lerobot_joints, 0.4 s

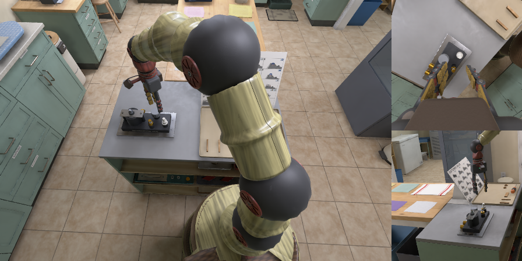R joints -16 12 27 85 0 56 91, 600 164 208, 1 0 -100, -96 -26 -1, 51. Torso joints 266. Camera 42 172 861, 49 -17 -86, -32 -95 0
{"j1.pos": -16.0, "j2.pos": 12.1, "j3.pos": 26.5, "j4.pos": 85.3, "j5.pos": 0.1, "j6.pos": 55.5, "j7.pos": 90.6, "grip.pos": 39, "t1.pos": 265.5}

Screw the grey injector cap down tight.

{"j1.pos": -16.0, "j2.pos": 6.9, "j3.pos": 27.9, "j4.pos": 90.9, "j5.pos": 0.0, "j6.pos": 54.5, "j7.pos": 76.0, "grip.pos": 39, "t1.pos": 265.5}
